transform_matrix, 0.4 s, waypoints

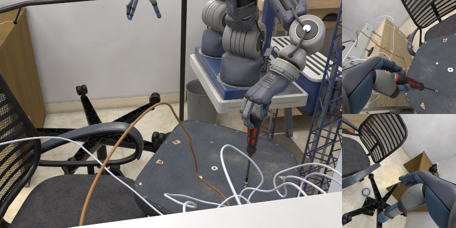R 521 8 951, 0 0 -100, 100 0 0, 81, tips 13 -10 103, 18 89 104, 3 90 105, -11 90 102. L 339 581 860, 4 3 -100, -92 -39 -5, 21, tips 12 -20 104, 19 -52 105, 5 -55 105, -8 -36 47. Camera 650 1224 1289, -16 -84 -51, -98 18 1
right matrix: 0.000 1.000 -0.002 0.521 1.000 0.000 -0.001 0.008 -0.001 -0.002 -1.000 0.951; gripper: 0.081; thumb: 0.013 -0.010 0.103; index: 0.018 0.089 0.104; middle: 0.003 0.090 0.105; ring: -0.011 0.090 0.102
left matrix: 0.391 -0.920 0.041 0.339 -0.921 -0.390 0.028 0.581 -0.010 -0.048 -0.999 0.860; gripper: 0.021; thumb: 0.012 -0.020 0.104; index: 0.019 -0.052 0.105; middle: 0.005 -0.055 0.105; ring: -0.008 -0.036 0.047

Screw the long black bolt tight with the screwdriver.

right matrix: -0.001 1.000 0.000 0.521 1.000 0.001 0.000 0.008 0.000 0.000 -1.000 0.951
left matrix: 0.770 -0.637 0.026 0.338 -0.638 -0.769 0.039 0.582 -0.005 -0.046 -0.999 0.859; gripper: 0.006; thumb: 0.014 -0.041 0.098; index: 0.018 -0.047 0.103; middle: 0.005 -0.039 0.098
